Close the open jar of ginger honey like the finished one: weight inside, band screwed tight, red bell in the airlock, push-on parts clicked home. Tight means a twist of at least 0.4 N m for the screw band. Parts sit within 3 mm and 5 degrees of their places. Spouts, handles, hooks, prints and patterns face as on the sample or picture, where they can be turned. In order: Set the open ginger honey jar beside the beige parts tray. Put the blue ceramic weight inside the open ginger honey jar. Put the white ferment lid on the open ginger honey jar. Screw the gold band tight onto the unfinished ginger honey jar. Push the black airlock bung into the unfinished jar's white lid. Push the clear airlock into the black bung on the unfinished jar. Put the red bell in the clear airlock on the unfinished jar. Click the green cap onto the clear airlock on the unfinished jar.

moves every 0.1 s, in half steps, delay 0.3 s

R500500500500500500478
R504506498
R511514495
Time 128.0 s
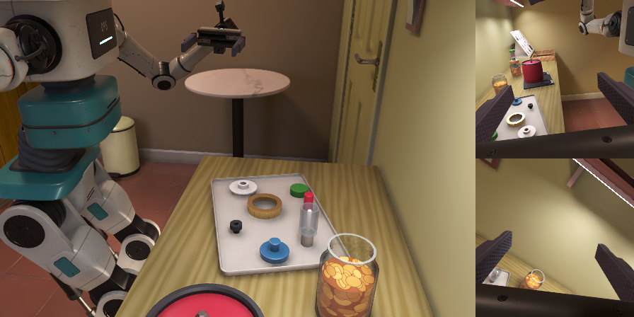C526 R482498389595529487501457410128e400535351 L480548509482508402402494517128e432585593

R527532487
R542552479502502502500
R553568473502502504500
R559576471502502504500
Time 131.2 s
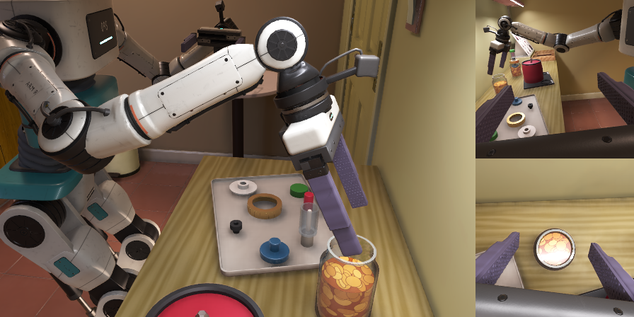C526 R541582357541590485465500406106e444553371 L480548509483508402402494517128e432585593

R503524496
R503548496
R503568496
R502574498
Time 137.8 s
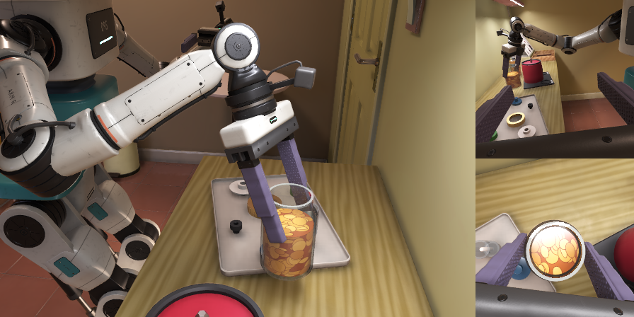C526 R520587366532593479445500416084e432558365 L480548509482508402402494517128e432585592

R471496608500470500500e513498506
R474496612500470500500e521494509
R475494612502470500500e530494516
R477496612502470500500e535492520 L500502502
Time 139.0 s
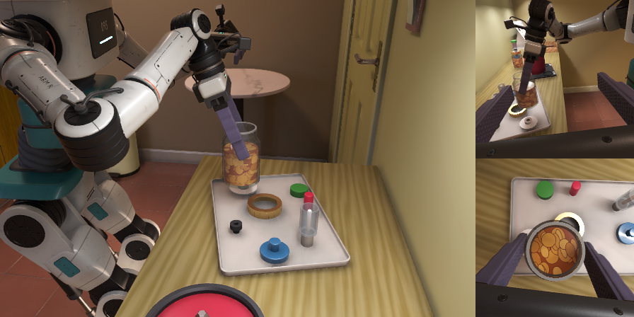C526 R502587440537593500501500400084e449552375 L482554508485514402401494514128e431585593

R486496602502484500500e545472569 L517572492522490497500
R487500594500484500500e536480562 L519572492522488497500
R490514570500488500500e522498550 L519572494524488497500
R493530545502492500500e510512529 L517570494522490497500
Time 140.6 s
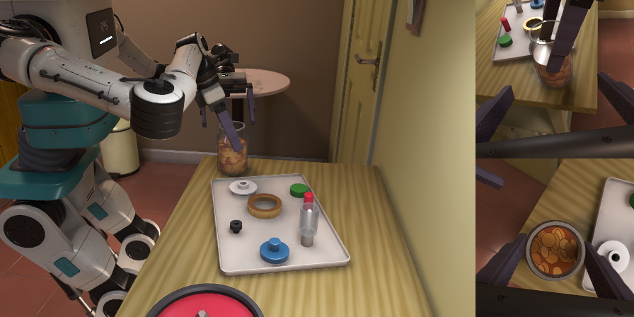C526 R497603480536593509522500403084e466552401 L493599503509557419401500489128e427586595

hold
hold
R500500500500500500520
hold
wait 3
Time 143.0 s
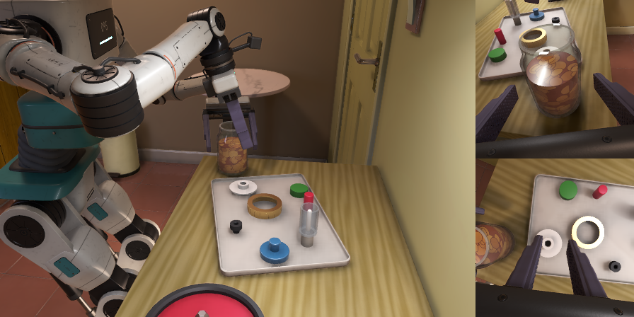C526 R505589444529595504509501400038e453542376 L496609482509547412400500490116e428595580

R522528401499508504500
R522528401499508504500 L500500500
R522528401499508504500 L500500500
R519528405499508504500
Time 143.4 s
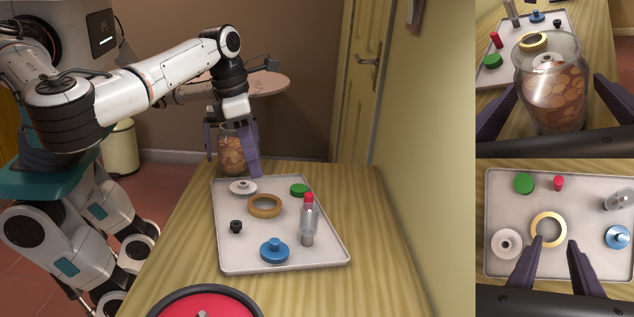C526 R509596422525597502502501400038e442543367 L497612474509547412401500489116e430597575

R518524415500508502500
R513518438500506502500
R507512461498504502500e496492497
R504504479
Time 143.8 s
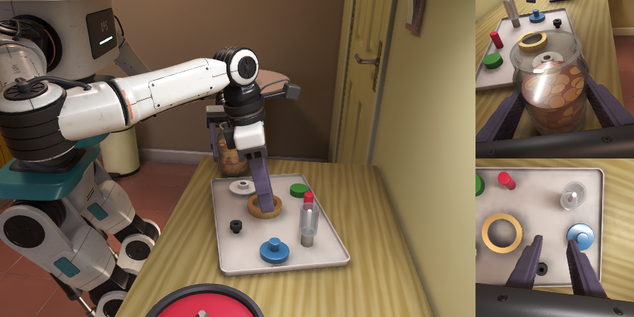C526 R514602401522598500496501400038e435543362 L497612474510547412401500489083e430597575

hold
hold
hold
hold
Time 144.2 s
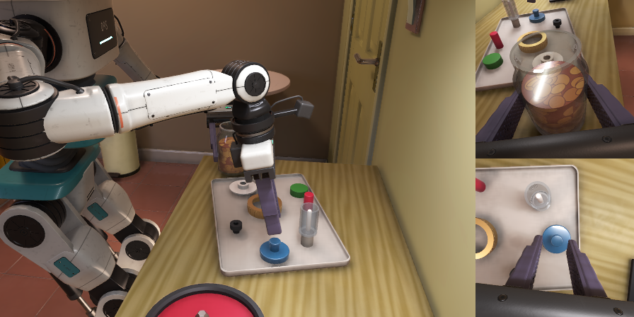C526 R516605391520598499493500400038e433542361 L497612474510547412401500489083e430597575

R504510498
R506522497
R505536495
R505544495500500498500
R504540498
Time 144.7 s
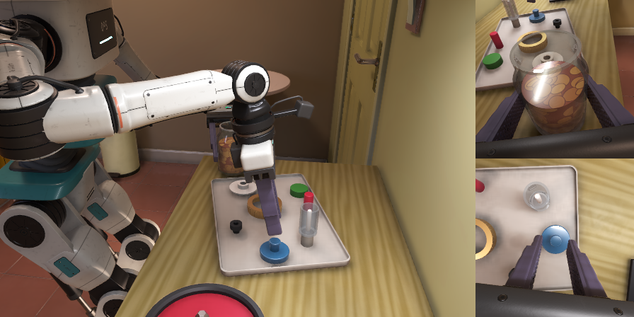C526 R516605390520598499493500400038e433543361 L497612474509547412401500489083e430597575

R500528500
R500512500
hold
hold
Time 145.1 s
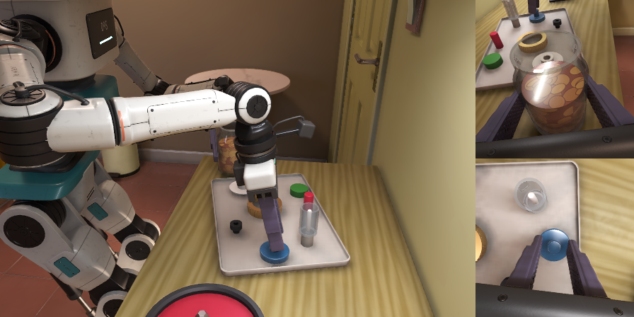C526 R517614390521598499493500400038e434545362 L497612474509547412401500489083e430597575

R500500500500500500462
hold
hold
hold
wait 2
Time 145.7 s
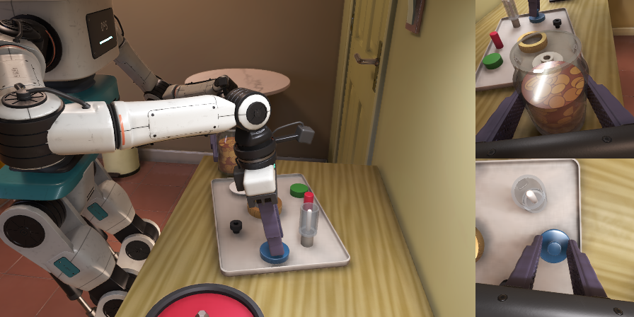C526 R517615390521598499493500400038e434546362 L497612474509547412401500489083e430597575

R500494500
R500482500
R497466508500496500500
R493452527500492500500
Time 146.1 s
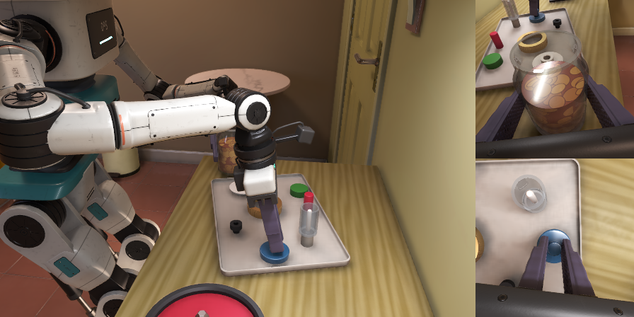C526 R517615390521598499493500400020e434546362 L497612474509547412401500489083e430597575

R486448552500488500500
R479454577500484500500
R477460591500484502500
R476464596500484502500
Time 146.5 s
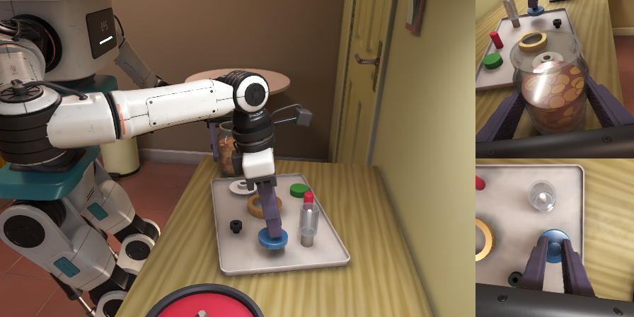C526 R516607394521598499497500400020e434544361 L497612474509547412401500489083e430597575

R476464596500484500500
R473464594500484500500
R475462594502484502500
R476464596502484502500
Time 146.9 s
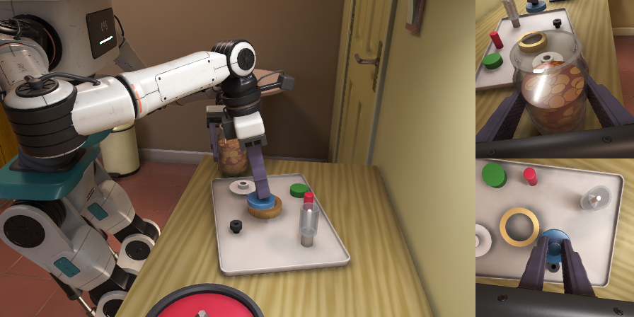C526 R511599413521598502509500400020e438543364 L497612474509547412401500489083e430597575

R476464596500484500500e545488539
R475464594500484500500e546484543
R475462594500484500500e549482550
R474464596502484500500
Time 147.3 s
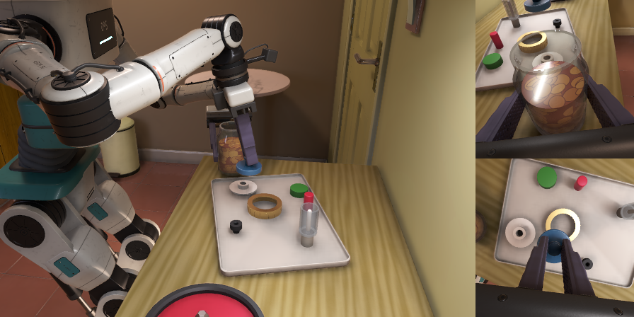C526 R506591434520598504521500402020e447542371 L497612474509547412401500489083e430597575

R476464596500484500500
R476466596500484502500
R475474592500484500500
R476486586502486500500
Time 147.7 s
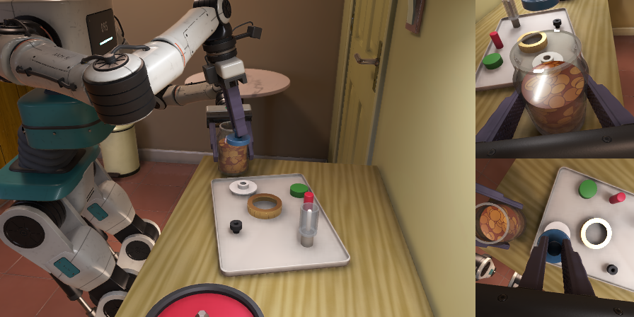C526 R500583455520598507533500406020e458538382 L497612474509547412401500489083e430597575

R482494567502488500500
R490500546
R493500525500496500500
R497500508
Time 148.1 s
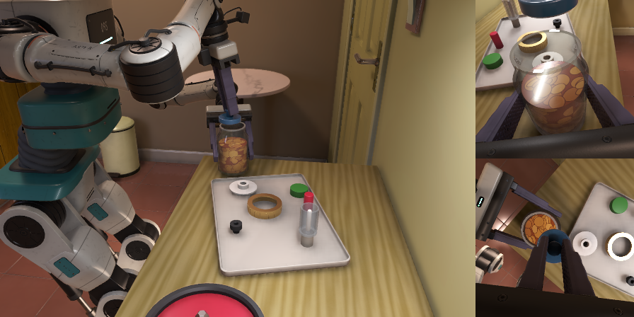C526 R496578472519598508542499409020e467535396 L497612474509547412401500489083e430597575

hold
R500500498502500500500
R500500500
hold
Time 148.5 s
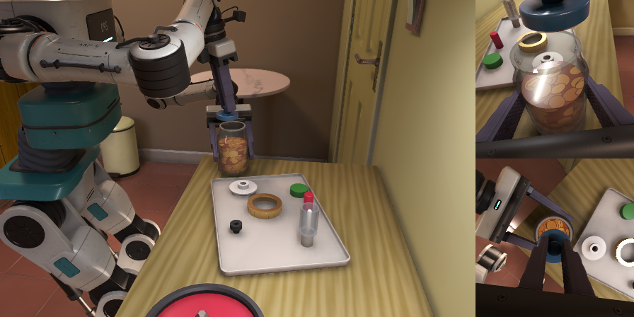C526 R494578478519598509546500411020e469535402 L497612474509547412401500489083e430597575

R504502503
R511508507
R515516508
R515520510
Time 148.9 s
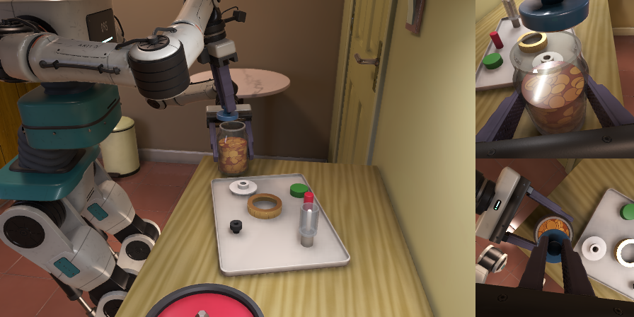C526 R494578478519598510546500411020e469535401 L497612474510547412401500489083e430597575

R513520506
R504520503
R500526500
R500534500
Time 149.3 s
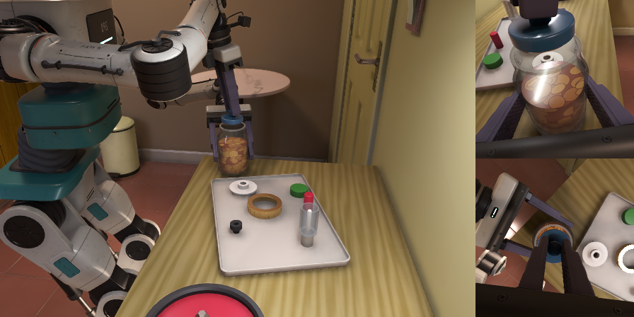C526 R497582480519598510546500411020e469536403 L497612474510547412401500489083e430597575

R500542500
R500546500
R500540500
R500528498
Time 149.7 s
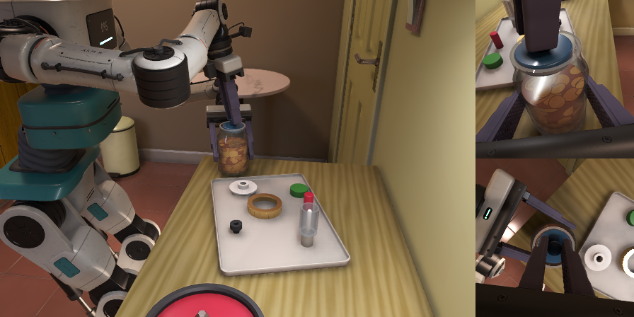C526 R497589481519598510546500411020e469540403 L497612474509547412401500489083e430597575

R500514500
hold
hold
R498500500
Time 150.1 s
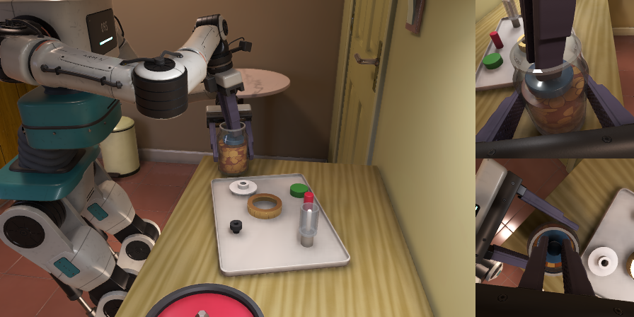C526 R497596480519598510546500411020e468544402 L497612474510547412401500489083e430597575

R496502500500500500510
R498502500500500500505
hold
R500500500
hold
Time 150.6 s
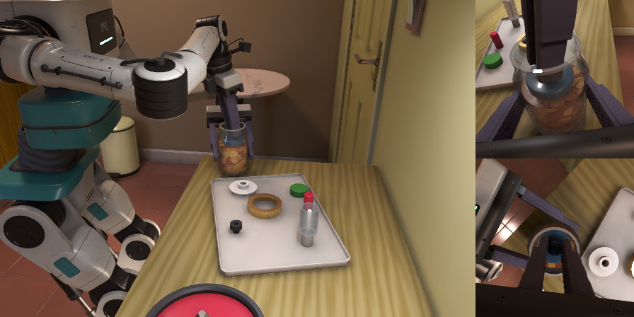C526 R497596481519598510546500411020e468544402 L497612474510547412401500489083e430597575

hold
R500498500
R500490500
R500476500
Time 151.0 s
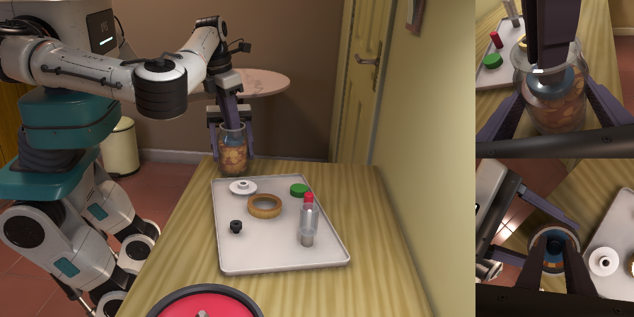C526 R497596481519598510546500411025e468544402 L497612474510547412401500489083e430597575

R500454502500502498500
R501438496500504498519
R507438473501506496500
R514448448503508492500
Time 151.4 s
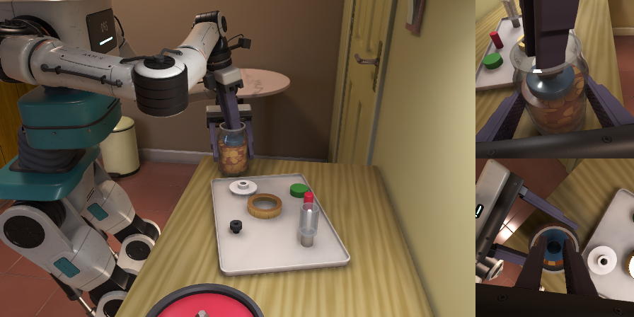C526 R497593481519598510545500411025e468543402 L497612474510547412401500489083e430597575

R517472425505510489500
R519500413505510491500
R520534419503510492500
R518562431503510490500
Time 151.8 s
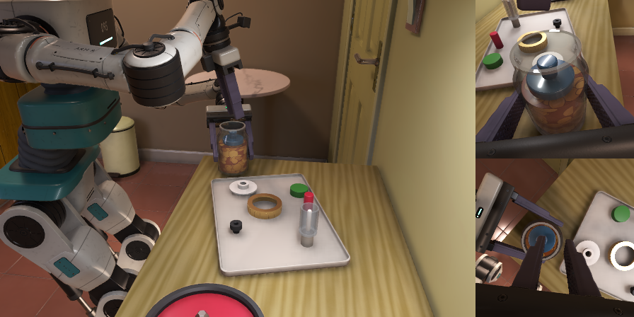C526 R499581473525596510541499409040e467537398 L497612474509547412401500489083e430597575

R512580450503510490500
R510586465503510492500
R507582473503508494500
R505572477503506494500
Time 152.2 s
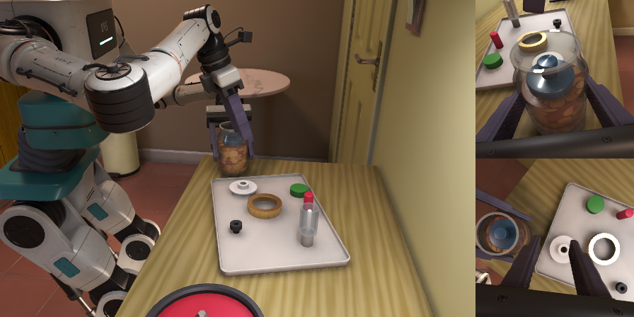C526 R503590456532594511534500406044e457542382 L497612474510547412401500489083e430597575

R504552483501504494500
R503530490500504496500
R501514496
hold
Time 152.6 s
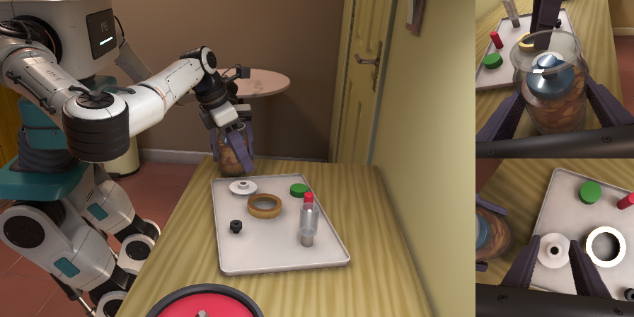C526 R504606451538592511528500404044e450550375 L497612474510547412401500489083e430597575

hold
hold
R498506500
R498516502
R498528502
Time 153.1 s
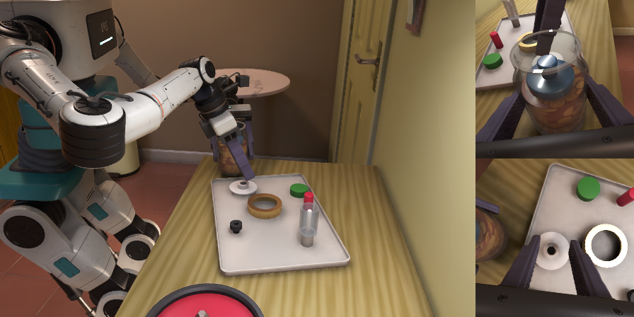C526 R505609450539592510527500404044e448552374 L497612474510547412401500489083e430597575

R498534502e496506499
R498530500
R500520500
hold
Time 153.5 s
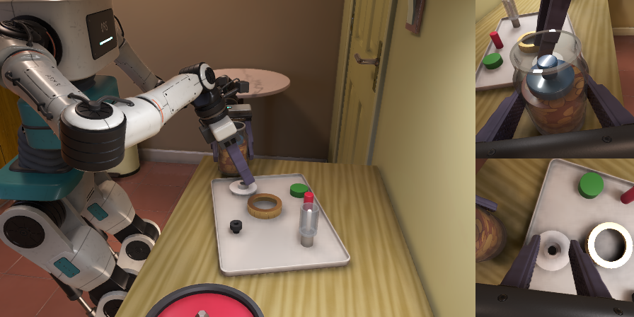C526 R505612450539592510527500404044e448553374 L497612474510547412401500489083e430597575

R500502500
R500500500502500500460
R500500500502500500460
R500500500500500500460
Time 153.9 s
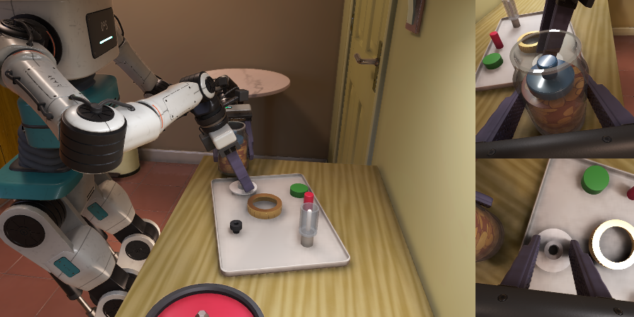C526 R504617450539592510527500404044e447554374 L497612474509547412401500489083e430596575

hold
R500500500500500500460
R500500500500500500490
R500498500500500500490
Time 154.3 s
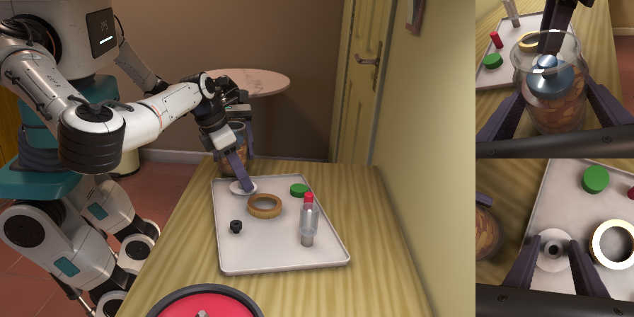C526 R504617450539591511527500404031e447554374 L497612474509547412401500489083e430596575

R500486500500498500490
R500470500
R500446500500496500500
R498424502500494500500
R497408510500492500500
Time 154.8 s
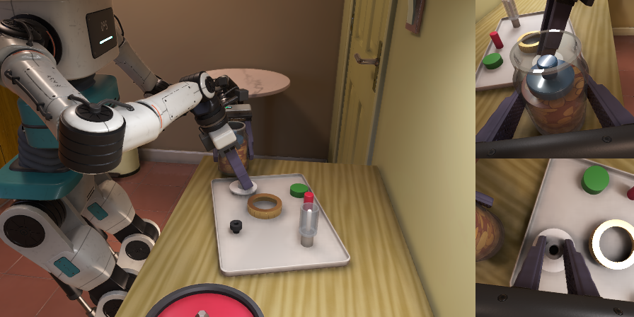C526 R504616450539591511527500404027e447554374 L497612474509547412401500489083e430596575

R496400521500490500500
R494400535500490500500
R490408550500490502500
R484432570498490502500e549466550
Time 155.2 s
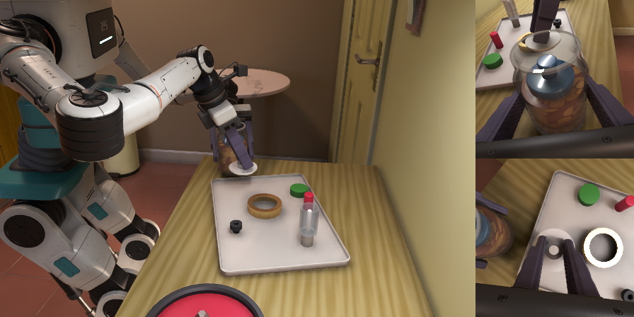C526 R504601451539591513531500405027e449548374 L497612474509547412401500489083e430596575

R481460587500488500500e550472562
R481490589500490498500e544490563
R484512581500492500500
R489516560502494500500
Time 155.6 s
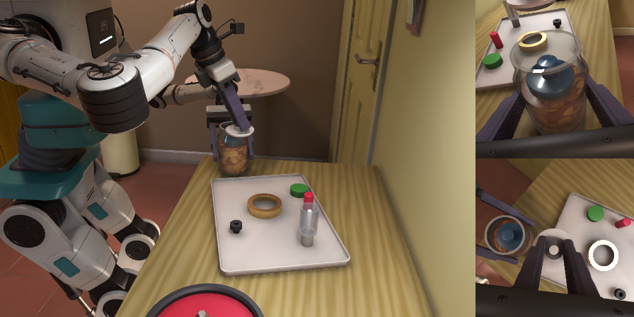C526 R502582462537592516539500408027e457540381 L497612474509547412401500489083e430596575

R492512537502496500500
R496504517
hold
hold
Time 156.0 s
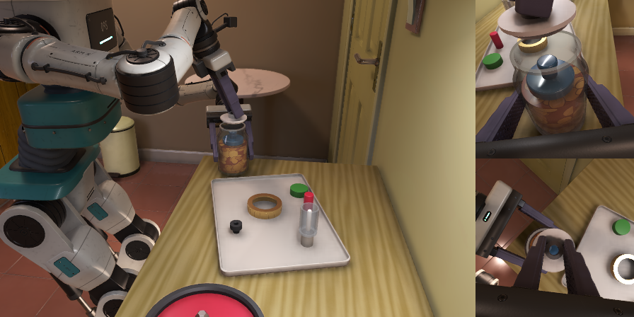C526 R498582479536592518545500410027e465539394 L497612474509547412401500489083e430597575

R500508500
R500514500
R500518500
R500518500
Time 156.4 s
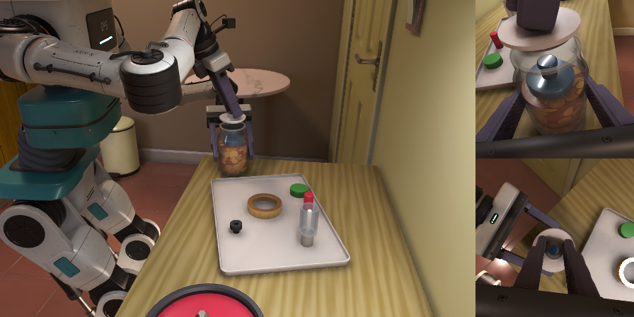C526 R498583481536591519545500411027e466540396 L497612474510547412401500489083e430597575

R498516500
R498512500
R500506500
hold
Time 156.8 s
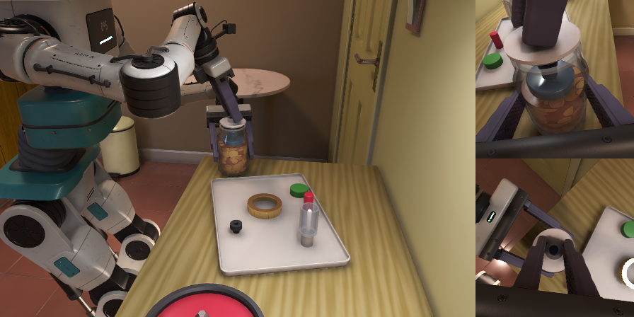C526 R498586481536591519545500411027e466542396 L497612474510547412401500489083e430597575

hold
R500500500500500500517
hold
hold
hold
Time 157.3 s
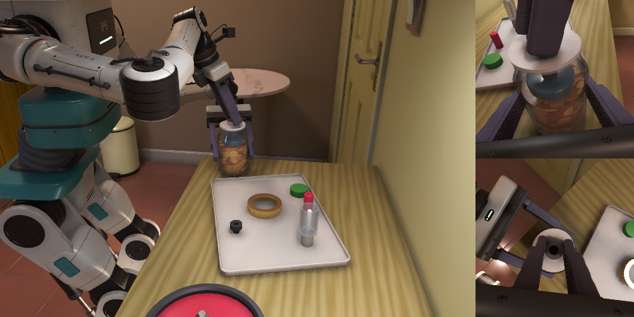C526 R498588481536591519545500411027e465542395 L497612474510547412401500489083e430597575

hold
hold
R500494500500498500500
R500482500498496502500
R503466490495492505540
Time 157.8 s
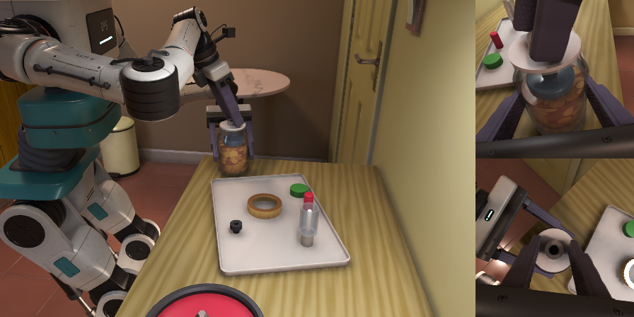C526 R498588481536591519545500411044e465542395 L497612474510547412401500489083e430597575

R505452475491486507540
R516460448489480511540
R526488420490476513540
R532518403488476514522
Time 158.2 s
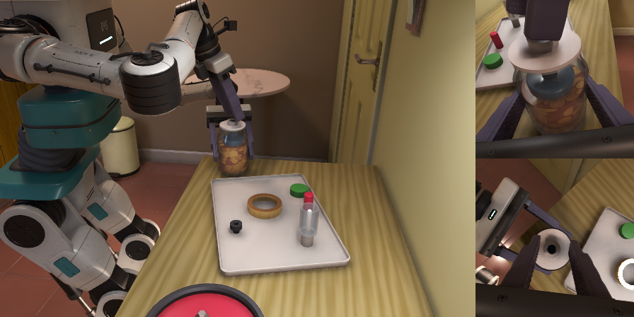C526 R498583479533593518550499413044e466540396 L497612474510547412401500489083e430597575

R532536403488476514500
R529552410488476514500
R528566414487476512500
R526572418485476512500
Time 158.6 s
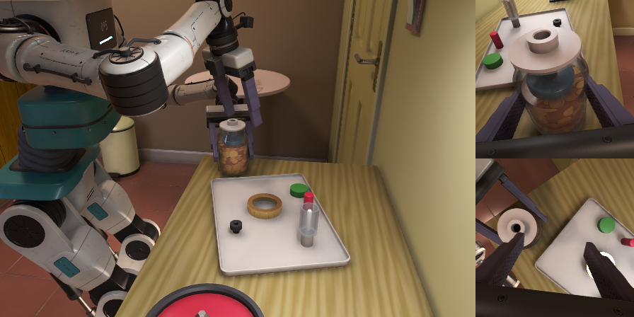C526 R504582462521597514564498423092e462537387 L497612474510547412401500489083e430597575

R524574420485476512500
R523572425487476512500
R522566431489478509500
R519552443491484507500
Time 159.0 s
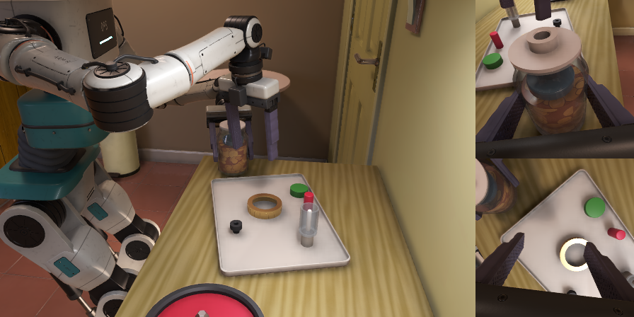C526 R510596443509599508577498436092e457541381 L497612474510547412401500489083e430597575

R513534462493490505500
R506520481496494502500
R501508494
hold
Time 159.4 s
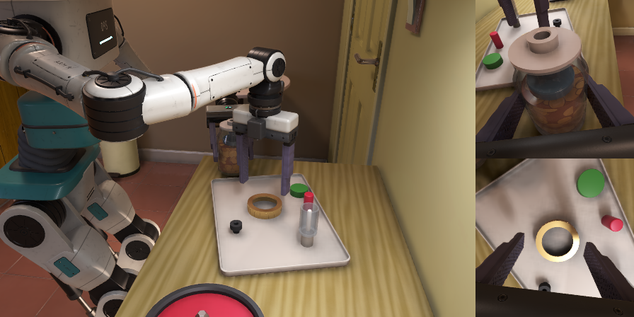C526 R514608431501600502585500447092e456545380 L497612474510547412401500489083e430597575

hold
hold
R500508500
R500518500
R500532500
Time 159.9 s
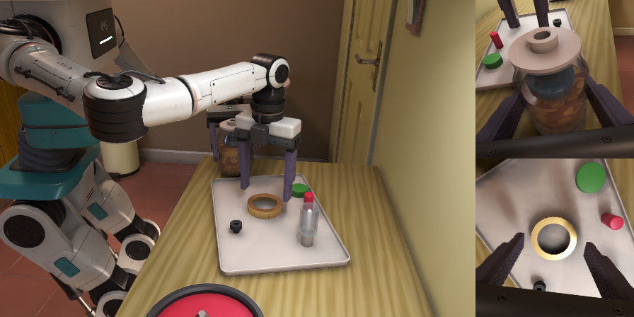C526 R514611428500600500586500450092e456545381 L497612474510547412401500489083e430597575

R500538500
R500534500
R500522500
R500512500
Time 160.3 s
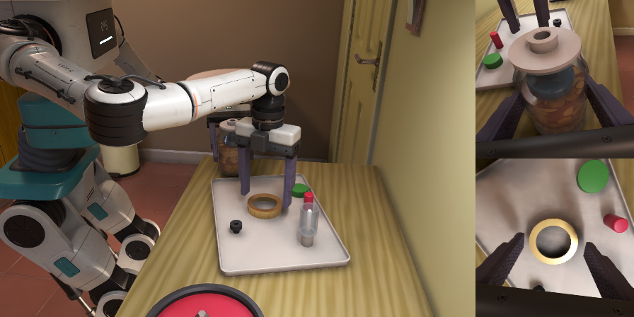C526 R514615428500600500586500450092e456547381 L497612474510547412401500489083e430597575

hold
hold
R500500500498500500460
R500500500498500500460
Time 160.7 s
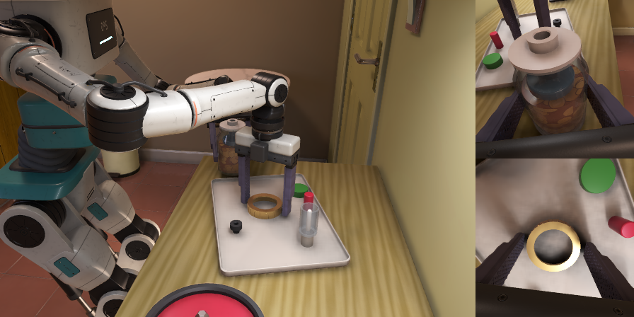C526 R514620428500600500586500449092e455549381 L497612474510547412401500489083e430597575

R500498500500500500460
hold
R500500502500500500460
R500500502500500500490
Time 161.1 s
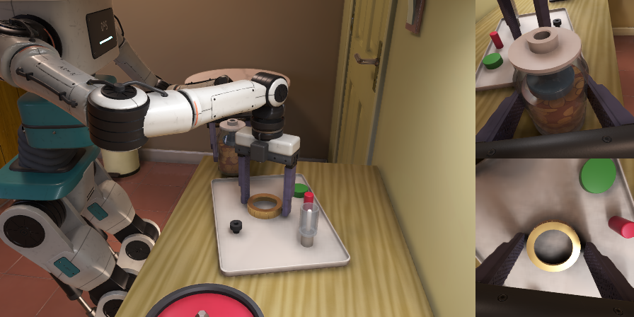C526 R514620428500600500586500450083e456549382 L497612474510547412401500489083e430597575

R500498500500500500490
R500488500500498500490
R498476502500496500500
R495458511500486500500
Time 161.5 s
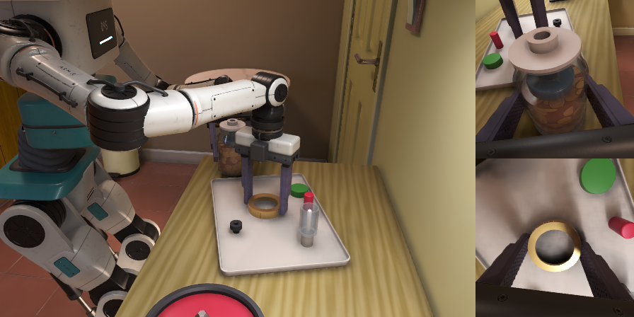C526 R514620428500600500586500450076e456549382 L497612474510547412401500489083e430597575

R491440525500476500500
R484434548500470500500
R478436563500468500500
R474440570500466502500
